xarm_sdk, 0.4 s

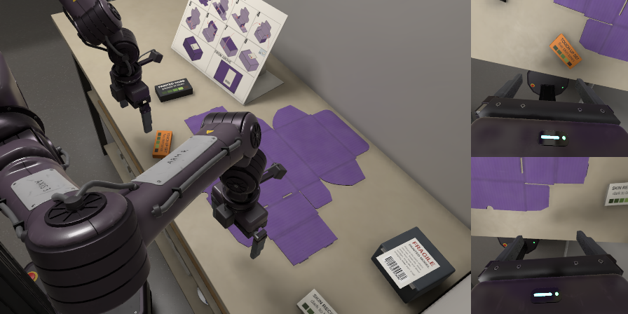R 353 -420 966, 0 0 -100, 0 -100 0, 110. L 375 16 955, 0 0 -100, 0 -100 0, 110. Base. Camera 65 -697 1665, 45 47 -76, 76 -65 6
right.set_servo_cartesian([352.7, -420.4, 965.9, -179.9, 0.1, 0.0])
right.set_gripper_position(850)
left.set_servo_cartesian([375.3, 16.5, 954.5, -179.9, 0.0, 0.0])
left.set_gripper_position(850)
base.move(0.0, 0.0, 0.0)

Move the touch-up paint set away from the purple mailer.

right.set_servo_cartesian([352.7, -420.9, 965.9, -179.9, 0.1, 0.0])
left.set_servo_cartesian([383.2, 7.7, 946.3, -179.8, 0.1, 9.5])
left.set_gripper_position(541)
